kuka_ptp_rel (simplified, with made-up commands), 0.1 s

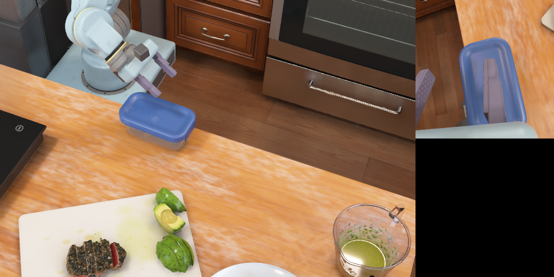R joints 1 1 -63 112 46 61 72, 374 -331 159, 81 -7 -58, -10 -99 -2, 58. Torso joints 356. Camera 837 -1274 1244, -22 61 -77, 93 37 3

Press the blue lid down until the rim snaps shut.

PTP_REL {A1 0.47, A2 -2.22, A3 0.70, A4 -0.97, A5 -3.55, A6 0.52, A7 2.57}
GRIP(72.0)
